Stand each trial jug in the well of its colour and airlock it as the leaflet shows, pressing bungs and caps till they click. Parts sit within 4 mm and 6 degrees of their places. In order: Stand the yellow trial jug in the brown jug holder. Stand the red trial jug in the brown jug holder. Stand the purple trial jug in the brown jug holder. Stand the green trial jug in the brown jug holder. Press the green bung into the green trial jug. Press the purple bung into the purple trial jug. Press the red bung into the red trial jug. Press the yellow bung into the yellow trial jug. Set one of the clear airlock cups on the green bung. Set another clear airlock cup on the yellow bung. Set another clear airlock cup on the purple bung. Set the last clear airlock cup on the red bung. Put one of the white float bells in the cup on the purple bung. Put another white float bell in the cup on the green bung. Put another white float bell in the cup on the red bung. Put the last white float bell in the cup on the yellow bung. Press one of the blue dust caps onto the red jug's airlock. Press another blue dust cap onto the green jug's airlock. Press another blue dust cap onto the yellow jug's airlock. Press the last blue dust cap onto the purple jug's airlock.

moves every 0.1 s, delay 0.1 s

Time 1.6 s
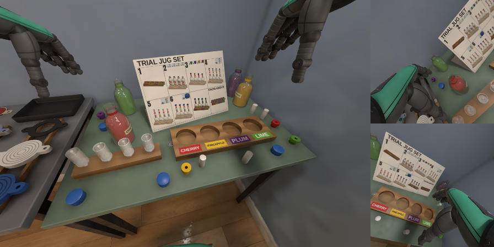C543 R547519317500600500492500600096t515488623i521606624m504606625r487607622l472604602e610527277 L429532320500600499508499400096t515512623i521394624m504394625r487393622l472396602e388546259 E496529

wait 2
R500501500e502498497
Re503496495 L500501500e498496494
Re504494493 Le497494491
Re505493491 Le498493489
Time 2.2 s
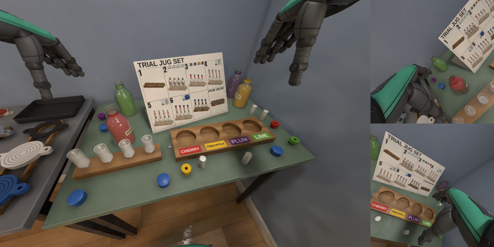C543 R546522318500600500492500600096t515488623i521606624m504606625r487607622l472604602e611528276 L429535321500600499508499400096t515512623i521394624m504394625r487393622l472396602e387547258 E496529

Re505492489 Le498492488
R500501500e506490488 L500501500e498490486
R500502500e506489487 Le497489485
Re507487485 Le497487484
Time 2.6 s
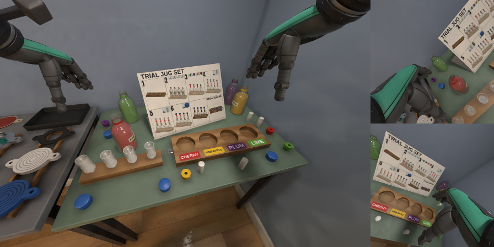C541 R546530322500600500492500600096t515488623i521606624m504606625r487607622l472604602e613533275 L429544325500600499508499400096t515512623i521394624m504394625r487393622l472396602e386552257 E496529

Re507486485 Le498486484
Re506485485 Le498485484
Re506485485 Le498485484
Re506484486 L500500500e498484485
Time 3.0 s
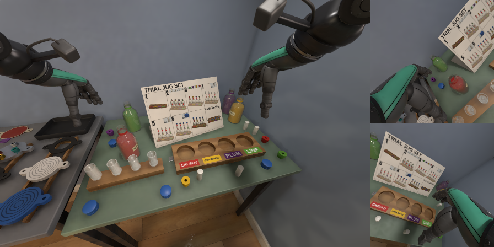C538 R546540326500600500492500600096t515488623i521606624m504606625r487607622l472604602e615537275 L428553329500600499508499400096t515512623i521394624m504394625r487393622l472396602e385557256 E496529

Re505484487 Le499485486
Re504485487 Le499485487
Re504484488 L500500500e499484487
Re504484488 Le499484487
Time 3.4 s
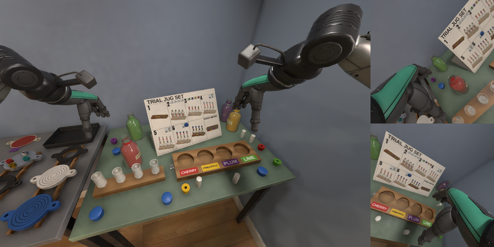C536 R545551331500600500492500600096t515488623i521606624m504606625r487607622l472604602e617540273 L428565334500600499508499400096t515512623i521394624m504394625r487393622l472396602e384560253 E496529

R500499499e504483489 Le499484488
Re503484490 L500499500e500484489
Re503484490 Le500484489
Re502485491 Le500485491
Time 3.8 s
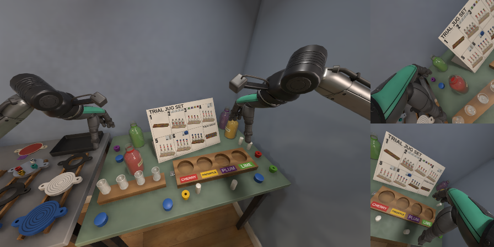C534 R545560334500600500492500600096t515488623i521606624m504606625r487607622l472604602e617544273 L428573337500600499508499400096t515512623i521394624m504394625r487393622l472396602e384563253 E496529

Re502489494 Le500489493
L500500500
R500499500e501495497 Le500495497
L500499500
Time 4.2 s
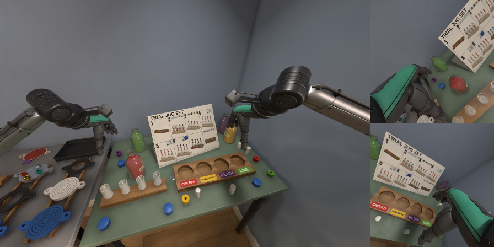C533 R545566336500600500492500600096t515488623i521606624m504606625r487607622l472604602e618545272 L428579339500600499508499400096t515512623i521394624m504394625r487393622l472396602e383564252 E496529

hold
L500500499
hold
hold
hold
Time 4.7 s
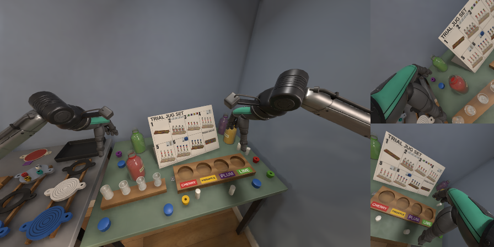C533 R545567336500600500492500600096t515488623i521606624m504606625r487607622l472604602e618545272 L428580340500600499508499400096t515512623i521394624m504394625r487393622l472396602e383564252 E496529

R489499512t500504501i500496501m500496500r500496500l500497502
R477500525t500510501i500490501m500490500r500490500l500493504
R469501534t500508501i500491501m500488500r500488500l500491504
R468502536t500506500m500495500r500495500l500496502
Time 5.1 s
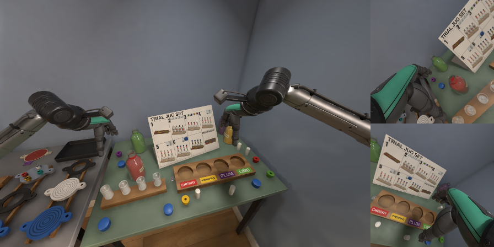C533 R537567345500600499492501600085t515497624i521596626m504597625r488597622l472597606e610547283 L427580340500600499508499400096t515512623i521394624m504394625r487393622l472396602e383564252 E496529

R470502533t500505500i500496500m500496500r500496500l500498501
R474501528t500511501i500494500l500498501
R484500517t500502500i500499500r500498500l501501500
R494499506t500508500i500497500m500497500l501499501
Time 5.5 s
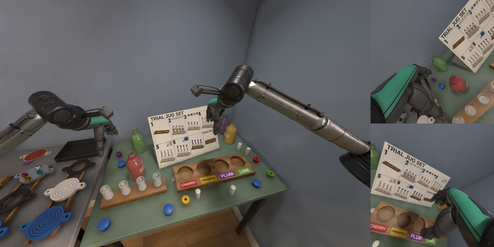C533 R526568356500600499492501600073t515505625i521591626m504593625r488593622l472595607e598549292 L428580340500600499508499400096t515512623i521394624m504394625r487393622l472396602e384564252 E496529

Rt500497500i500501500m500499500
hold
hold
R500500500
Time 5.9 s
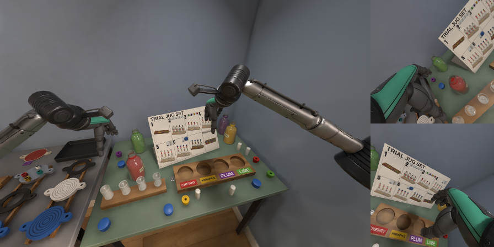C533 R526568357500600500492500600075t515502625i521592626m504592625r488593622l473594607e598549293 L427580340500600499508499400096t515512623i521394624m504394625r487393622l472396602e383564252 E496529

B501497504
B503488515
B506475530
B510462545
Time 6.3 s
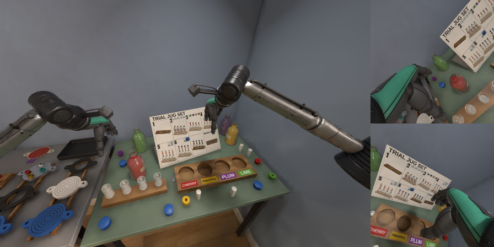C533 R526567357501600500492500600075t515502625i521592626m504592625r488593622l473594607e600549293 L428580340501600499508499400096t515512623i521394624m504394625r487393622l472396602e385564252 E496529

B514452558
B516446566
B517443570
B517443571
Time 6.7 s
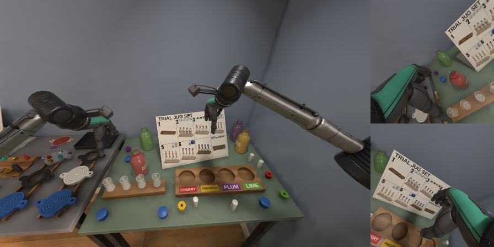C533 R526568357500600500492500600075t515502625i521592626m504592625r488593622l473594607e596549289 L427579340500600499508499400096t515512623i521394624m504394625r487393622l472396602e381564254 E496529

B516446567
B514453559
B511462547
B507473532
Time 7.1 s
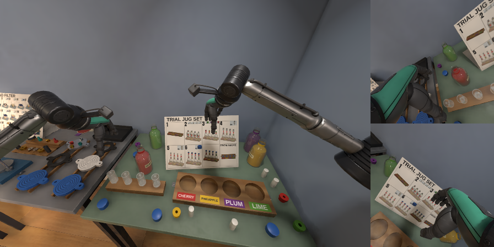C533 R526568357500600500492500600075t515502625i521592626m504592625r488593622l473594607e596549290 L427579340500600499508499400096t515512623i521394624m504394625r487393622l472396602e381564253 E496529

B503487516
hold
hold
hold
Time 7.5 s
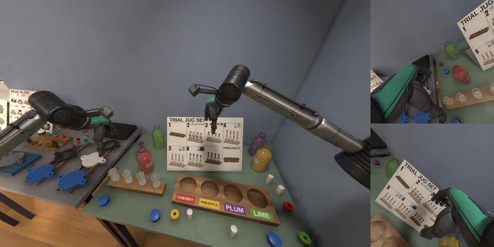C533 R526568357500600500492500600075t515502625i521592626m504592625r488593622l473594607e598549292 L428580340500600499508499400096t515512623i521394624m504394625r487393622l472396602e383564252 E496529

hold
hold
hold
hold
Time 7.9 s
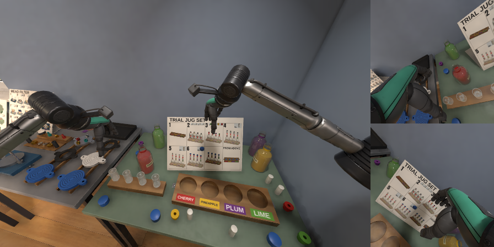C533 R526568357500600500492500600075t515502625i521592626m504592625r488593622l473594607e598549292 L427580340500600499508499400096t515512623i521394624m504394625r487393622l472396602e383564252 E496529

hold
R510504506500508500500 L509511512500502500500t500496501i500504501m500504500r500505500l500503502
R521509513500515500500 L521522526500503500500t500490501i500510501m500510500r500510500l500507504
R527511516500518500500 L528529534500504500500t500492501i500509501m500512500r500512500l500509505
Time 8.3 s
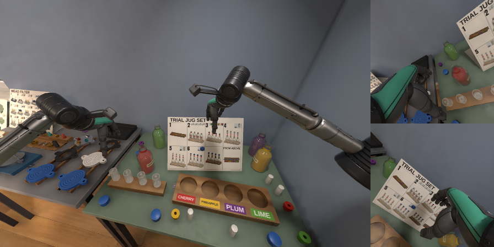C533 R529569359500600500500500600075t515502625i521592626m504592625r488593622l473594607e599549293 L430583343501600499507499400096t515509624i521398625m504396625r488397622l472397603e385566254 E496529

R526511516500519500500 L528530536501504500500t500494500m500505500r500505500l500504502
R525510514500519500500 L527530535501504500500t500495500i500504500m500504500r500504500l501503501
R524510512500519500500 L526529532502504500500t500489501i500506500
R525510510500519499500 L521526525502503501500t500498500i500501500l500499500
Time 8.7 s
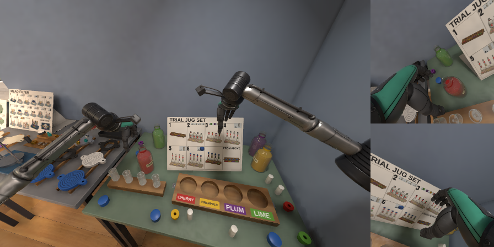C533 R539573365499600500527501596075t515502625i521592626m504592625r488593622l473594607e599550292 L441595358501600499501499400078t515500624i521407626m504406625r488406622l472405607e395572264 E496529

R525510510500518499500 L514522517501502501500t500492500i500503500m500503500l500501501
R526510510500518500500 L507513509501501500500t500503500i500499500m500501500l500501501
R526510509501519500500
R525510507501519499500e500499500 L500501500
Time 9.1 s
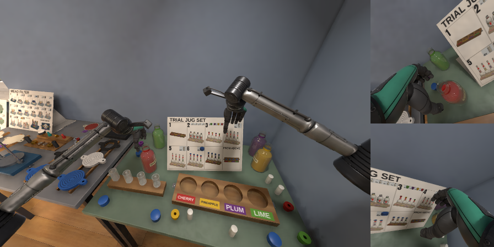C533 R551578369499600499552501585075t515502625i521592626m504592625r488593622l473594607e598551292 L446603364500600500498500400072t515496625i521409626m504408625r488407622l472406607e402575269 E496529

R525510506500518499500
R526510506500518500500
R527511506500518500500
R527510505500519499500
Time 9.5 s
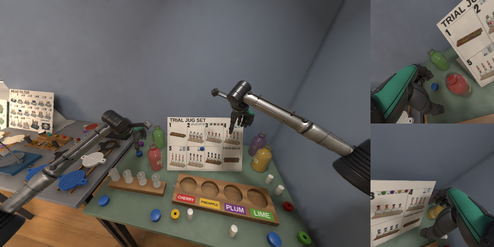C533 R563583373499600500576500565075t515502625i521592626m504592625r488593622l473594607e598552292 L447603364500600500498500400075t515498625i521408626m504408625r488407622l472406607e402575269 E496529

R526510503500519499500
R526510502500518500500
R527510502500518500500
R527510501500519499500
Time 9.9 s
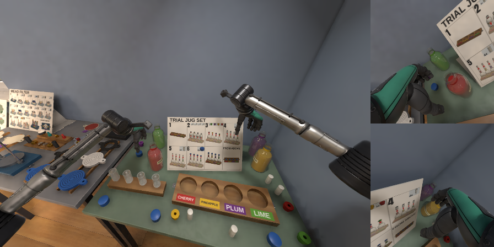C533 R573587374499600500589501545075t515502625i521592626m504592625r488593622l473594607e597553292 L447603364500600500498500400075t515498625i521408626m504408625r488407622l472406607e402575269 E496529

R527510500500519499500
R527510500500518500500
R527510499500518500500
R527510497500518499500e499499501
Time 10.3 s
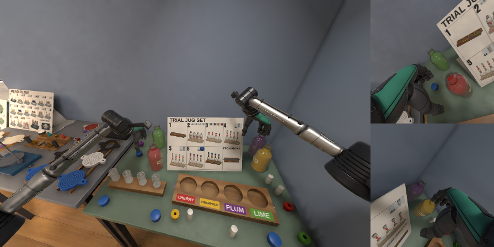C533 R585592374500600500598501519075t515502625i521592626m504592625r488593622l473594607e596555293 L447603364500600500498500400075t515498625i521408626m504408625r488407622l472406607e402575269 E496529

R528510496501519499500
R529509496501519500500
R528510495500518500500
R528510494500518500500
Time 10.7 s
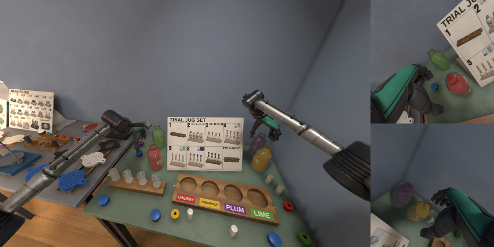C533 R598596372500600500599500488075t515502625i521592626m504592625r488593622l473594607e595555293 L447603364500600500498500400075t515498625i521408626m504408625r488407622l472406607e402575269 E496529

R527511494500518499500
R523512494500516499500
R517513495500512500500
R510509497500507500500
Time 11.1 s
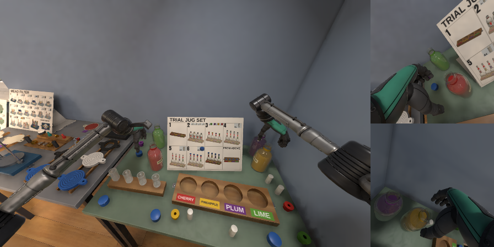C533 R607601370500600500595500467075t515502625i521592626m504592625r488593622l473594607e594555294 L446603364500600500498500400075t515498625i521408626m504408625r488407622l472406607e402575269 E496529

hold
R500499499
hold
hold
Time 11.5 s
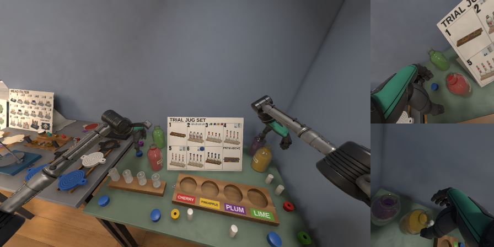C533 R609603370500600500593500464075t515502625i521592626m504592625r488593622l473594607e593556294 L447603364500600500498500400075t515498625i521408626m504408625r488407622l472406607e402575269 E496529

R498513501i500498500m500497500r500497500l500492502 L518497505500507500500
R496525502t500505500i500493500m500492500r500492500l500486502 L534495510500513500500
R497522502t500509500i500489500m500488500r500488500l500484501 L535498510500513500500
R500511501t500509500i500489500m500488500r500488500l500488500 L524502507500509500500
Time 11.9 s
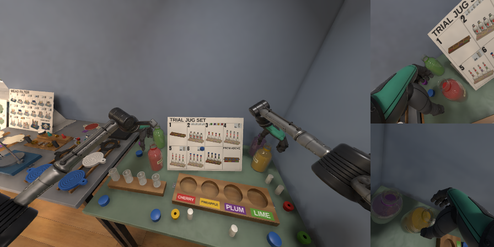C533 R608609370500600500593500464067t515504625i521587626m504586625r488588622l473583609e592558295 L455602367500600500487500401075t515498625i521408626m504408625r488407622l472406607e406575273 E496529

Rt500508500i500489500m500488500r500488500l500488500 L512503503
Rt500508500i500488500m500488500r500488500l500488500
Rt500509500i500487500m500488500r500488500l500490500
Rt500510500i500487500m500488500r500488500l500495500
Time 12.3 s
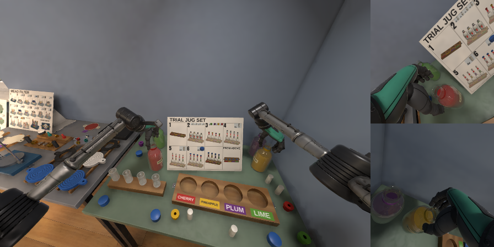C533 R608611370500600500593500464041t515515625i521572626m504570625r488571622l472567609e591559295 L460603368500600500481500402075t515498625i521408626m504408625r488407622l472406607e409575276 E496529

Rt500512500i500493500m500498500r500495500l500497500
Rt500513499i500499499m500501499r500495500
R499498500t501517495i500490496m500493497r500495500l500497500
R499495499500499500500t503530489i499480493m500487496r500495500
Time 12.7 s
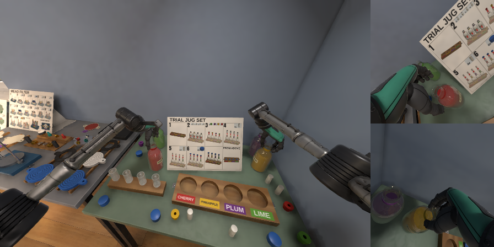C533 R608610370500600500593500464028t515524625i521567626m504568626r488561622l472562609e591559295 L460603368500600500481500402075t515498625i521408626m504408625r488407622l472406607e409575275 E496529

R498489498t503532487i499478492m501485495
R496481498500498500500t504536485i498478492m501485494
R492471496500497500500t504539483i498476490m501484493e509490497
R488462494501496500500t504540482i498474490m501483493e513485496
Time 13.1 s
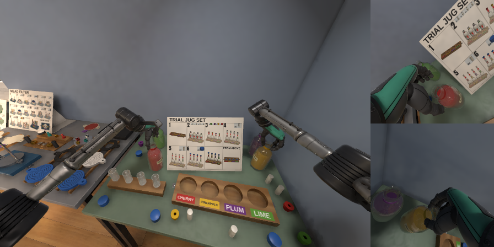C533 R606605369500600500594500467025t516525624i521565625m503566626r488558622l472560609e593557293 L460603368500600500481500402075t515498625i521408626m504408625r488407622l472406607e409575275 E496529

R483456492501494500500e518472495
R479455490500492500500i500473489e519459495
R475458486499491500500e517455494
R471461484499489501500e513459493
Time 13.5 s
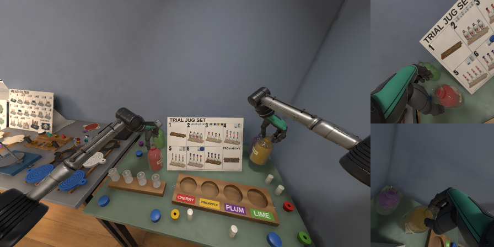C533 R597588365501600501597499478024t516526624i526563625m503567626r488558622l472560609e601543291 L460603368500600500481500402075t515498625i521408626m504408625r488407622l472406607e409575275 E496529

R466468482499487501500i494477490m502482492e510467492
R462474480499486501500t504538483e506473494
R458484478499484501500t504537484e505481494
R456491478500483501500e503484496
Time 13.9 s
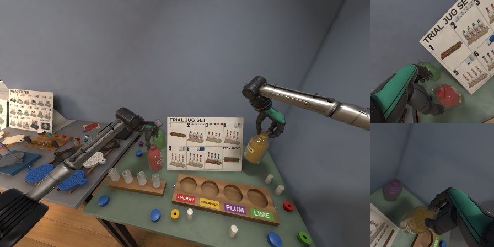C533 R584579358501600500600499495024t516526624i519564625m503566626r488558622l472560609e604533289 L460603368500600500481500402075t515498625i521408626m504408625r488407622l472406607e409575275 E496529

R454500477500482501500e499482498 Le498498500
R452506477499482501500t502538483m502484493e494478500
R451509476499482501500e491478503
R452514475499482500500e490489506
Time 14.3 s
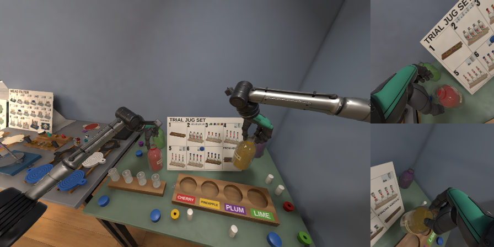C533 R565581349500600500598500521024t517526624i517564625m504566626r488558622l472560609e604526287 L460603368500600500481500402075t515498625i521408626m504408625r488407622l472406607e409575275 E496529

R453515476500482500500t501539482e488496509
R455517478499482500500e486499511
R459517480499484501500
R463518481500486501500
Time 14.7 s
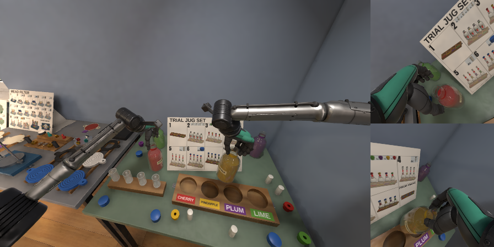C533 R546589339501600500589499546024t517526624i517564625m504566626r488558622l472560609e598523291 L460603368500600500481500402075t515498625i521408626m504408625r488407622l472406607e409575275 E496529

R470516484500488501500
R476515487500490501500t500539482i502476490m500483492
R483512491500493500500
R488509493500496500500
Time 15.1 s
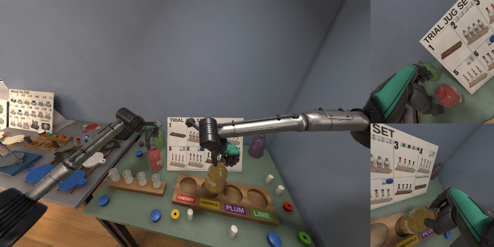C533 R534597333500600500580500560024t516526624i516564625m503566626r488558622l472560609e593526296 L460603368500600500481500402075t515498625i521408626m504408625r488407622l472406607e409575275 E496529

R493505496500498500500
R497503498500498501500e497500501
R499500499t500539482i504475490e498499500
Re498497500
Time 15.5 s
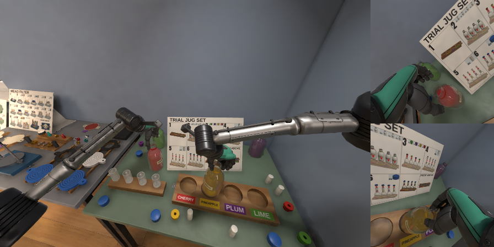C533 R531600332500600500578500563024t516525624i515564625m502565626r488558622l472560609e590527297 L460603368500600500481500402075t515498625i521408626m504408625r488407622l472406607e409574275 E496529

hold
Rt500540482r500495498
hold
hold
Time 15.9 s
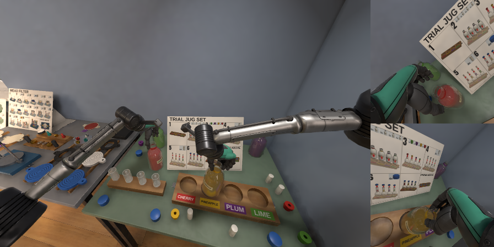C533 R531600331500600500578500563024t515525624i515563625m502565626r487557621l472560609e590526297 L460602368500600500481500402075t515498625i521408626m504408625r488407622l472406607e409574275 E496529

R501496499t499540482i504475489r501498499
L500499499
hold
Ri501479492r500494498
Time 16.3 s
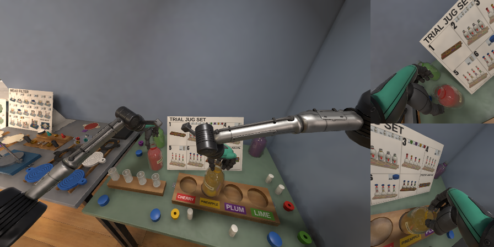C533 R531599331500600500578500563024t512525624i520561625m502566626r488559622l472560609e590526297 L460602368500600500481500402075t515498625i521408626m504408625r488407622l472406607e409574275 E496529

L500499499
Rt503540483i498484494m502482492
Rt504537484i497494498
R500498500t504536485i497495498r502494498
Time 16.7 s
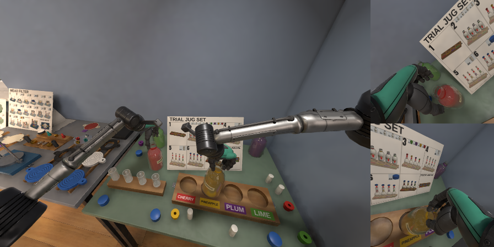C533 R531599331500600500578500563020t511526624i522555624m502567626r486559622l472560609e590526297 L460602368500600500481500402075t515498625i521408626m504408625r488407622l472406607e409574275 E496529

R500499501t504534487i499493497r502495498
R501500502499500499500t504532487r502494498
R501499502t503531488r501493497
R500499502
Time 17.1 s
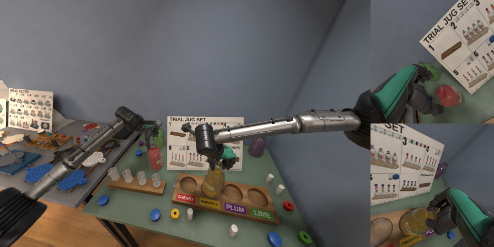C533 R531600332500600500578500563021t513527624i523557624m502567626r487559622l472560609e590526297 L460602368500600500481500402075t515498625i521408626m504408625r488407622l472406607e409574275 E496529

R500500501t503532487
R500502500t503533486i498491496
R500503499
R500503499t503539484i497485495m503476490r502493497l500498500
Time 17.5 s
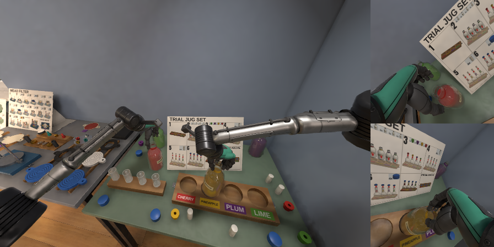C533 R531602333500600500578500563021t513527624i523558624m502567626r486558622l472560609e590527297 L460602368500600500481500402075t515498625i521408626m504408625r488407622l472406607e409574275 E496529

R501504499t504540482i497484494m503475489l500496500
R501504499i498483494
R500504499t504539483i498485494m500476489
R499503499t503536486i498487496m499477490
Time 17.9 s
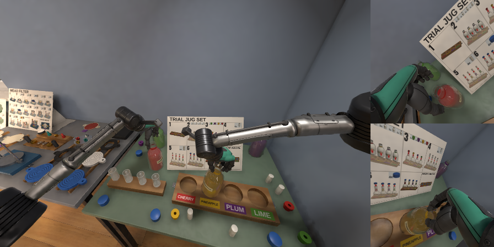C533 R531604333500600500578500563020t513527624i523557625m504567627r487559622l472556609e589528298 L460602368500600500481500402075t515498625i521408626m504408625r488407622l472406607e409574275 E496529

R500503499t503533487i498490496m500479491
R500502499t501530489i499490496m503480492r501495498
R500503499t499527491i499491497m503483493
R500503499t498524492i498493498m503484493
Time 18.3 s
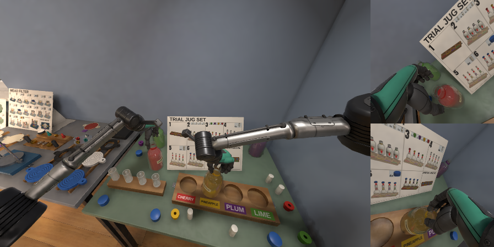C533 R531606333500600500578500563021t516526624i522557625m502566627r487557621l472556609e589529298 L460602368500600500481500402075t515498625i521408626m504408625r488407622l472406607e409574275 E496529

R500497499t498523493i498494498r500497499
Rt498523493m502483493
Ri499494498
hold
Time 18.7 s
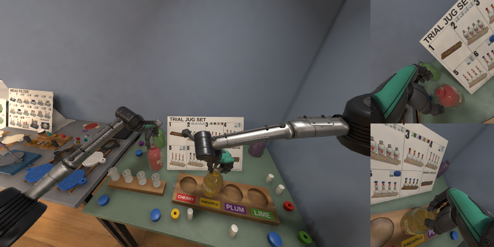C533 R531606333500600500578500563022t515525625i522557625m504566627r487557621l472556609e589530298 L460602368500600500481500402075t515498625i521408626m504408625r488407622l472406607e409574275 E496529

hold
hold
R501501499t499518495i499496499m500487495 L500513501i500502500m500503500r500503500
Rt499506499i500499500m500495499r500499500 L500525502t500495500i500507500m500508500r500508500l500505502
R501501499500500500500t500499500i500501500m500501500r500501500l500501500 L501523501t500491500i500511500m500512500r500512500l500509502
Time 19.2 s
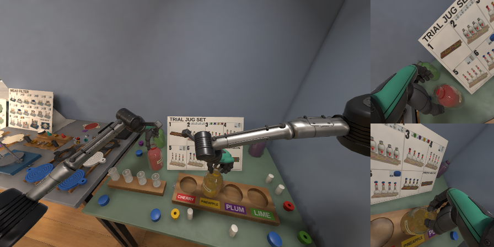C533 R531606333500600500578500563022t515524625i522557625m503566627r487557621l472556609e589530298 L460607369500600500481500402071t515497625i521411626m504412625r488411622l472407608e410576275 E496529

Rt500499500i500502500m501501500r500502500l500502500 L501511501t500491500i500511500m500512500r500512500l500510501
Rt500499500i500502500m501502500r500503500l500503500 L500503500t500492500i500511500m500512500r500512500l500512500
R501498500t500499500i500503500m500503500r500503500l500503500 Lt500492500i500512500m500512500r500512500l500511500
R503486503t499496499i500508500m500505499r500507500l500507500 Lt500491500i500513500m500512500r500512500l500512500
